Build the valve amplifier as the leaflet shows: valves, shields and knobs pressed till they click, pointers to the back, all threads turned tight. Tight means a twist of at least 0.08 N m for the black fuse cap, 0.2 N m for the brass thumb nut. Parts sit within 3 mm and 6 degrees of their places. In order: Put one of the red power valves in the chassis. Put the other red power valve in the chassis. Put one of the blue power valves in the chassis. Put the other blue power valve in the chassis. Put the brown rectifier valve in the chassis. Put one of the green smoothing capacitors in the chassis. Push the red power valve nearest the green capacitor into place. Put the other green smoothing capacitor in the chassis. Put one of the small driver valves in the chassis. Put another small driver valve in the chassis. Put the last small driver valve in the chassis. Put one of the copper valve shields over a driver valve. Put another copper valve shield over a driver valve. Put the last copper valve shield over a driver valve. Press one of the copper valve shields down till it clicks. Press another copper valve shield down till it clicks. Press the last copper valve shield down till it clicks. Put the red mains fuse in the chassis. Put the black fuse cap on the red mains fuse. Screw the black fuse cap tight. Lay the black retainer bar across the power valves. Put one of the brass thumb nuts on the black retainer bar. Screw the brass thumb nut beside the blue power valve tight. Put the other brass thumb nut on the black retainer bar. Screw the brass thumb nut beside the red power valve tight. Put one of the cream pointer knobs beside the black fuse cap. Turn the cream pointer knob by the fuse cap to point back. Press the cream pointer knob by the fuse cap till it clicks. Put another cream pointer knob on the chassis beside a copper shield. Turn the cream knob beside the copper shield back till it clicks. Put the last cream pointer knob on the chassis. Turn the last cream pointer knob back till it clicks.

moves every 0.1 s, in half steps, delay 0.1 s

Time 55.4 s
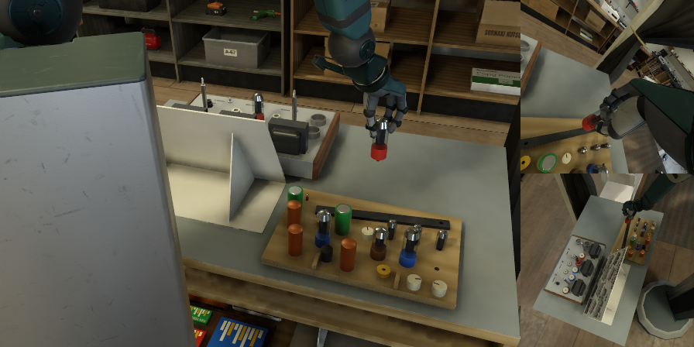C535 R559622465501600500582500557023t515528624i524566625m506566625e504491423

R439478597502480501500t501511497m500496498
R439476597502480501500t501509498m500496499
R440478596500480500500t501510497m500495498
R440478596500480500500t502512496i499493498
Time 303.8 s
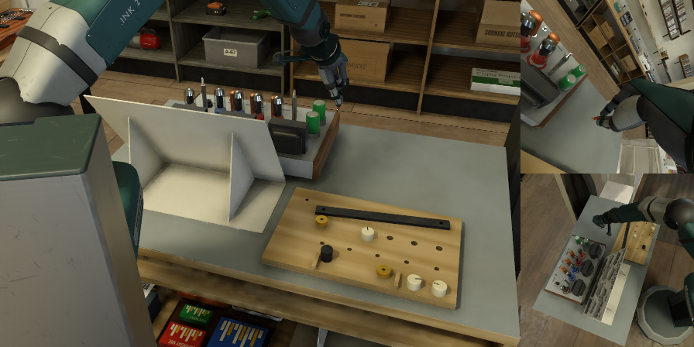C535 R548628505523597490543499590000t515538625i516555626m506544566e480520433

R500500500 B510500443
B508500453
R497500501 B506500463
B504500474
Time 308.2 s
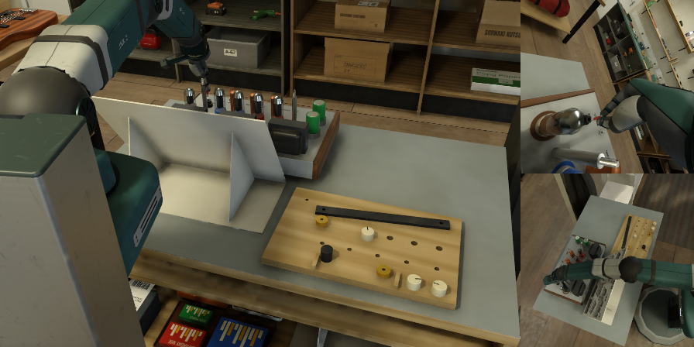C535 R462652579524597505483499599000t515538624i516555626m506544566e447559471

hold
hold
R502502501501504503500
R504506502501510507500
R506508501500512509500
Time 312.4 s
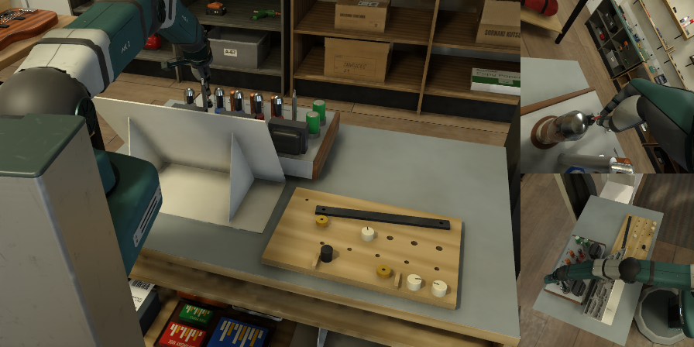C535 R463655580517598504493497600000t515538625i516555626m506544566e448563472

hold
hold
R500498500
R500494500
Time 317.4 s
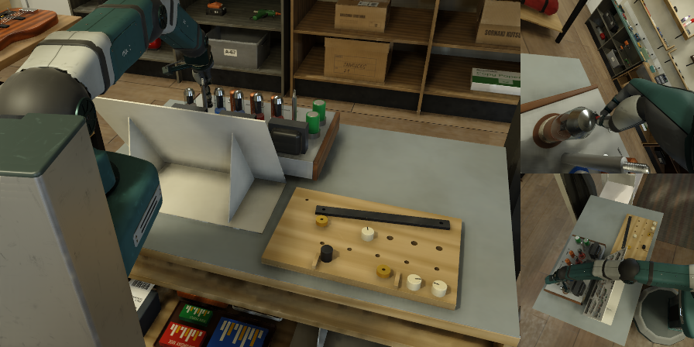C535 R463658580518598504493497600000t515538625i516555626m506544566e448565472

hold
hold
hold
Rt500503499i500497499
Rt499500500i500499500
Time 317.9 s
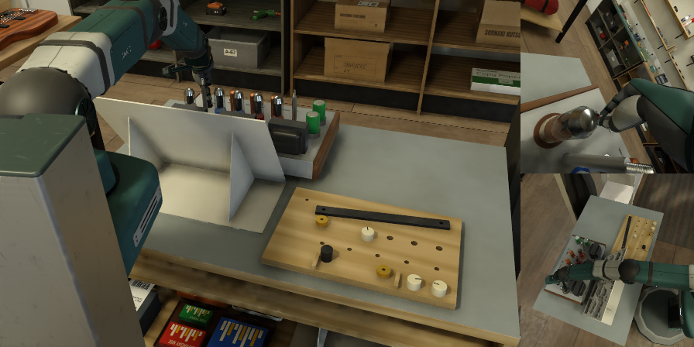C535 R463659580518598504493497600000t515538625i516555626m506544566e448566472

Rt500498500i500502500
R500500500t500496500i499504500
Rt500493499i499508499m500500502
Rt500495500m500501503
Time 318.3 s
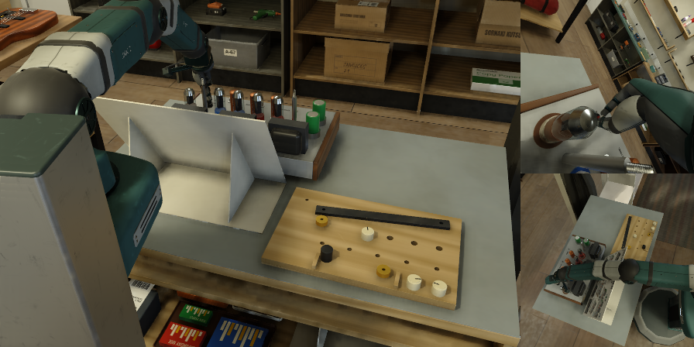C535 R463659580518598504493497600001t515535625i516558626m506544566e448566472

Rt500497500i499504500m500501504
Ri500501500m500501503
Rm500500502
Ri500499500m500500502
hold
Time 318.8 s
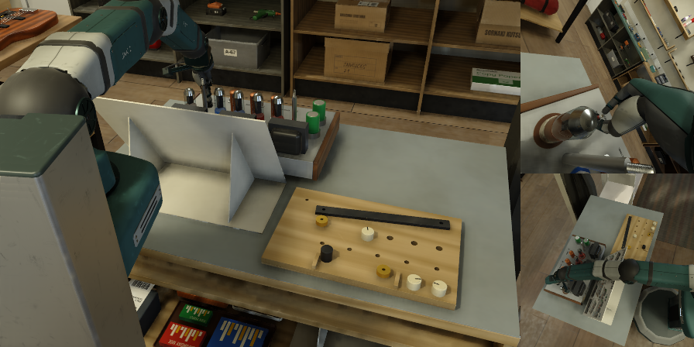C535 R463659580518598504493497600008t515531625i515563625m506545572e448566472

Rm500500502
hold
R500494500m500499501
R500480500m500499501
R500458500
R500434500
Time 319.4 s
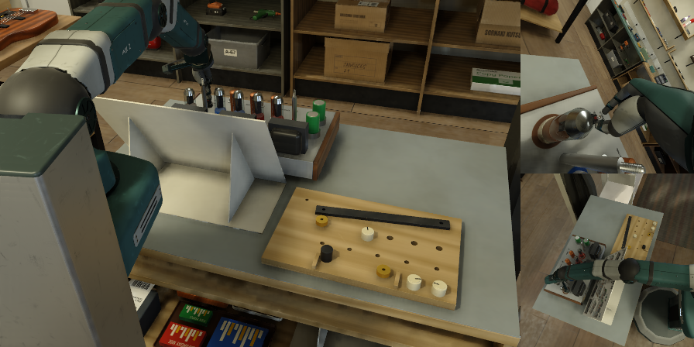C535 R463656580518598504493497600008t515531625i515562626m506544574e448565472

R500418500
R500412500
R500426500
R501448498
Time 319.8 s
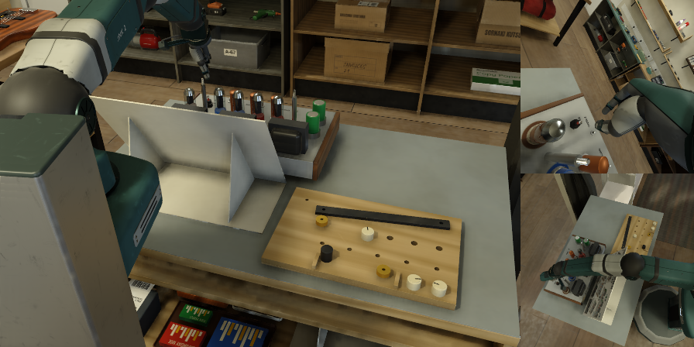C535 R463639580518598505493496600008t515531625i515562626m506544574e448551470

R500470500
hold
hold
hold
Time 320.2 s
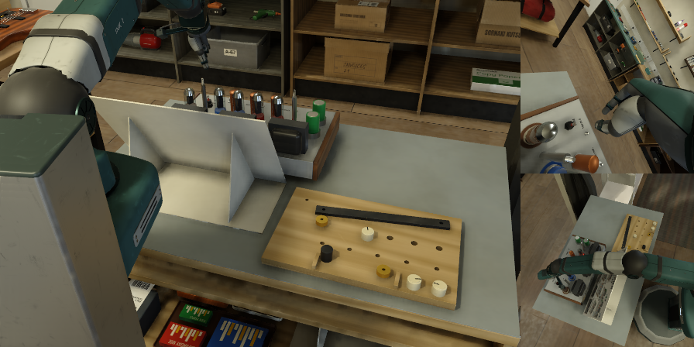C535 R463634580518598504493497600008t515531625i515562626m506544574e447546469

Rt500499500i500502500m500500501
Rt500490502i500513502m499501510
Rt500475502i503528502m498513533
Rt500464500i505534500m498541547
Rt500468497i505527497m500553538
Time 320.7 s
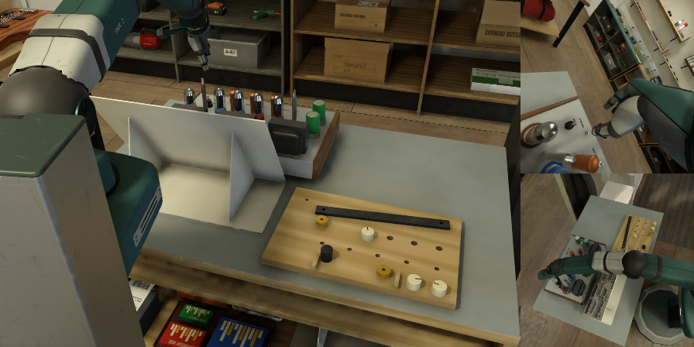C535 R463634580518598504493497600037t515514627i517583628m505549599e447546469

Ri506516496m502547516
Rm502527502
hold
hold
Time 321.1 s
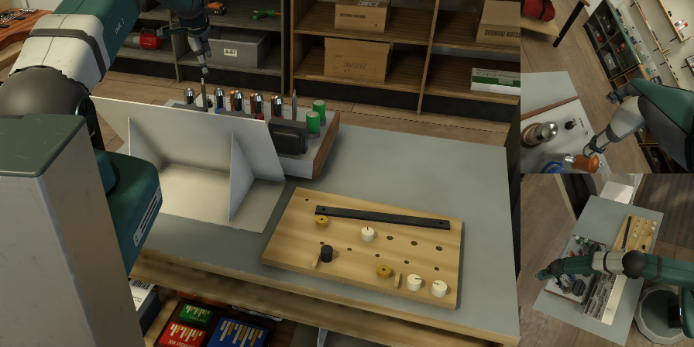C535 R463634580518598504493497600096t515489623i523601626m506604626e447546469

hold
R503484493t500516502i501491500m500488500
R510470483499502502500m500488500
R528460460498508504500t500513500i500492499m500489499
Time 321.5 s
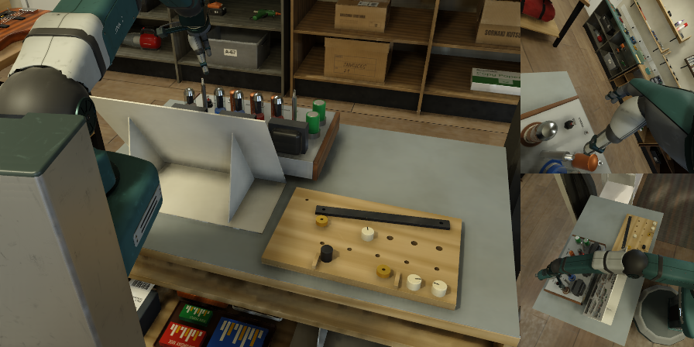C535 R464632579518598504493497600086t515497625i524596627m506599626e447545469

R546462435497514505500t500508499i500492499m500489500
R563470421497518505500t500509499i500490499m500488500
R575480420497520505500t500513500i500488500m500488500
R582490423497522507500t500511500i500489500m500488500
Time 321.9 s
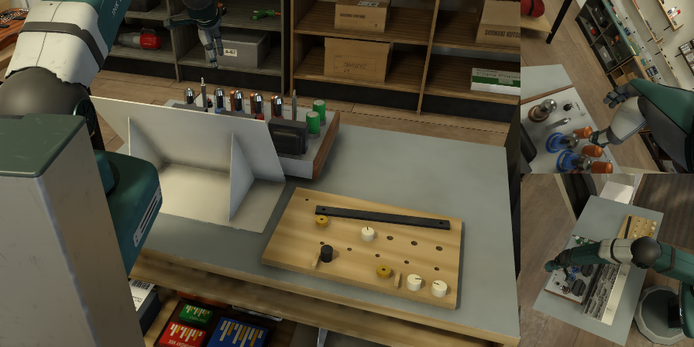C535 R474625565515599502504498600059t515510624i524584625m506585625e451530462

R589496427497524507500t500502500i500499500m500499500
R593498429497524507500t500504500i500498500m500499500
R594500431497524505500t500499500m500499500
R594502431497524505500t500503500i500496500m500495500
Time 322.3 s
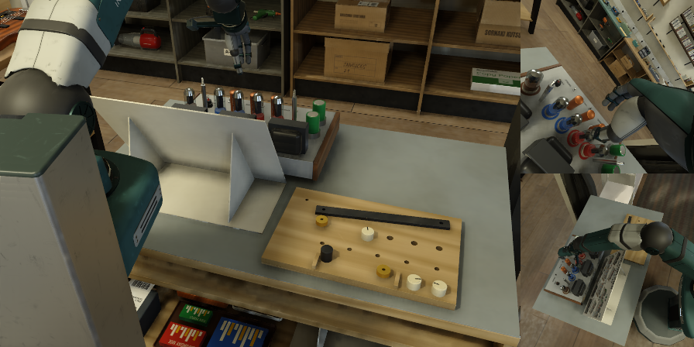C535 R492624549510599498522500598046t515518624i524578625m506579625e458521455

R592504430497524505500i500497500
R589506427497526505500t500504500m500499500
R585506421497526505500t500499500i499500500m501500500
R579506415497526505500t500499500i500499500m500499500
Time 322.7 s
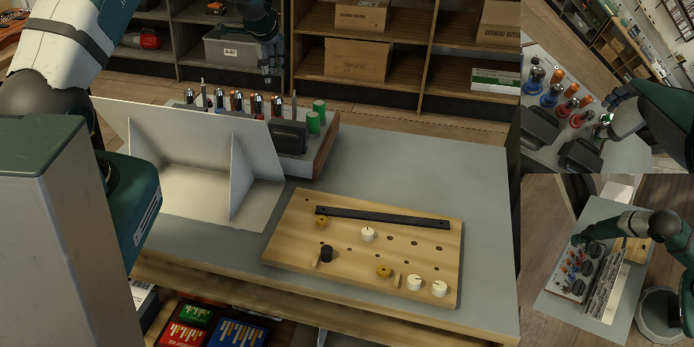C535 R510625534505600496539502592040t515520624i524575625m506575625e466517449

R571508409499526506500t500499500m500499500
R559510402499526506500
R547512394499524506500
R535510391499524506500
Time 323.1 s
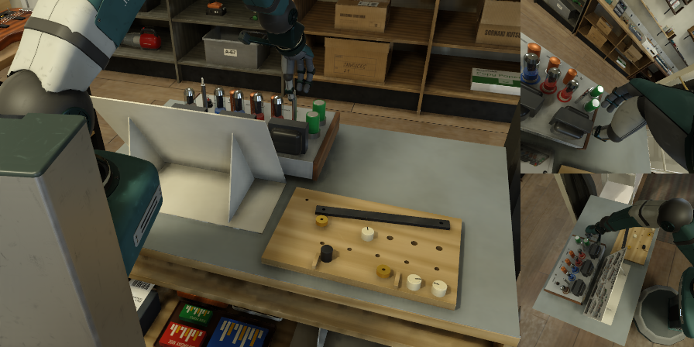C535 R523627515499600495556505583040t515519624i524574625m506574625e473513441

R525512390499524506500
R515514388499522506500
R508514387499522506500
R502516386499524506500
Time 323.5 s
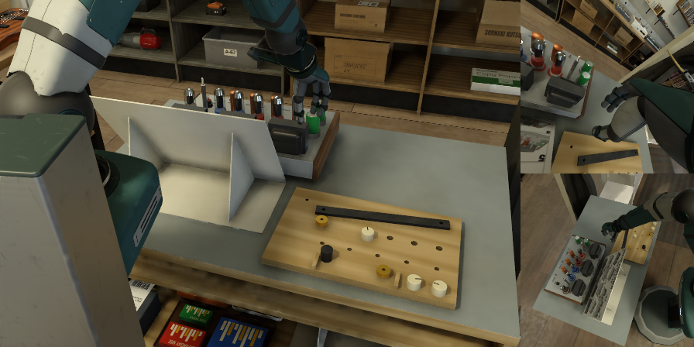C535 R527630492494600496569507572040t515519624i524574625m506574625e475507432

R500518387499524506500
R500520387500524504500
R500522387500526504500
R504526387499528506500
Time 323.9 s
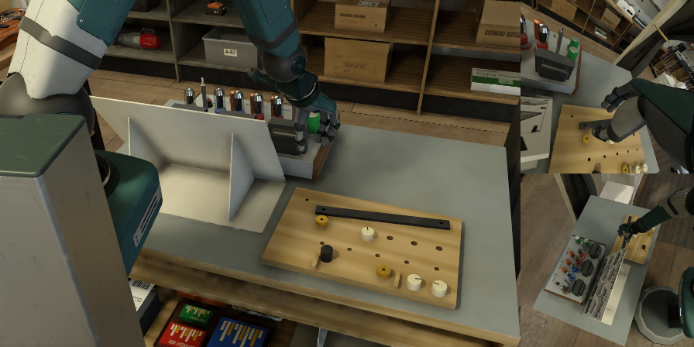C535 R526634468490599498581510558040t515519624i524574625m506574625e477502423

R508532387499528506500
R516540390500530504500
R521548397500530504500
R523564412500528504500
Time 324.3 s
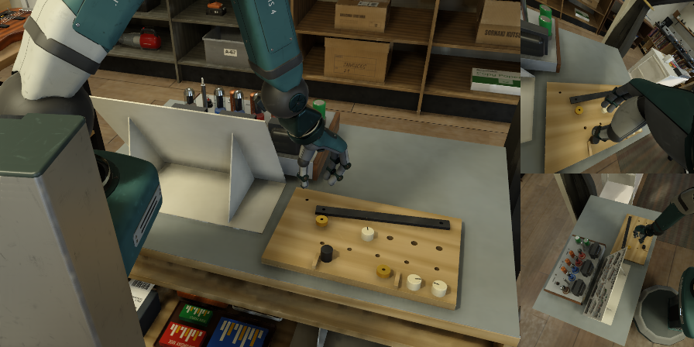C535 R527640448486599501590512542040t515519624i524574625m506574625e483502416

R523574431501522503500
R517568459499514502500
R508552482
R503530493
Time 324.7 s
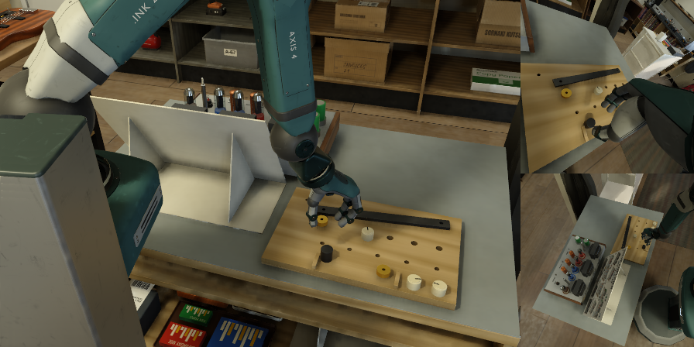C535 R531655434483598504595515526040t515519624i524574625m506574625e495512413

R502512496
hold
R500500500
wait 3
R500514500
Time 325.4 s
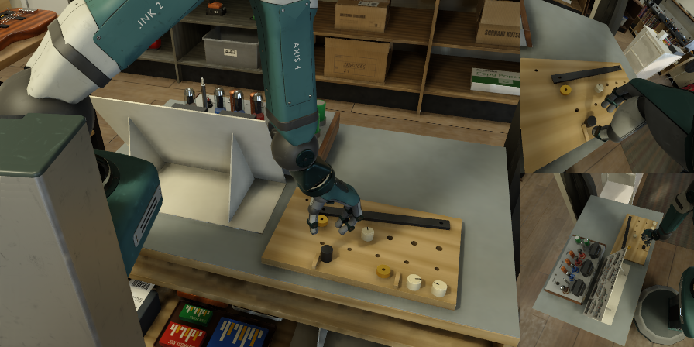C535 R531658434484599504595515526040t515519624i524574625m506574625e498516414

R499530502
R499552502
R501564503
R499560502
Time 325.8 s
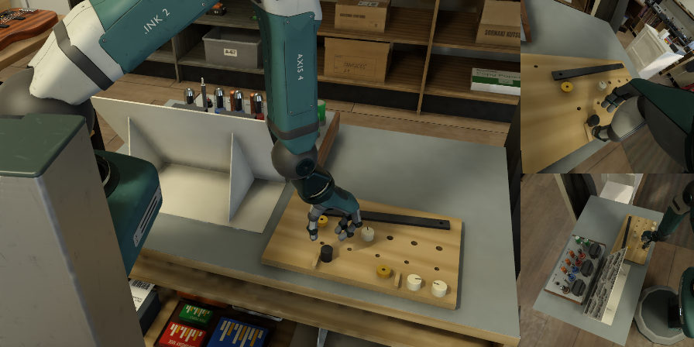C535 R531664434484599504595515526040t515519624i524574625m506574625e501521416

R499544502
R500522500501500498500
R498508499
hold
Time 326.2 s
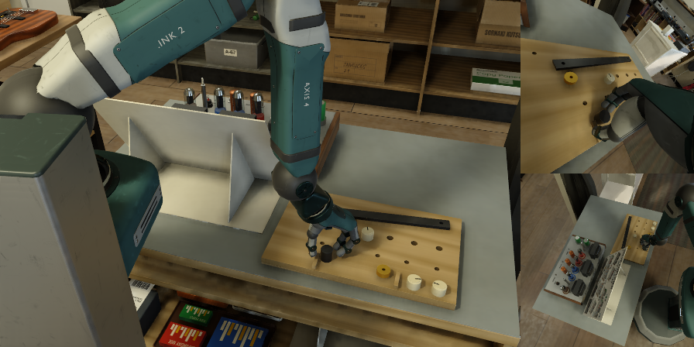C535 R531674434484599504595515526040t515519624i524574625m506574625e506530418

hold
Rt500506500i500494500m500494500
Rt500512500i500488500m500488500
Rt500512500m500489500
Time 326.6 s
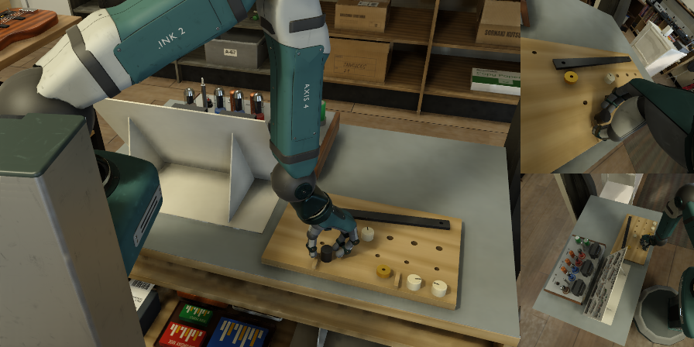C535 R531674434484599504595514526034t515522624i524570625m506571625e506530418

Rt500505499i500498499m500498499
Rt501509498i499497499m500496498
R500500500t502515495i499493498m500493497
Rt501515495i499492498m500492497
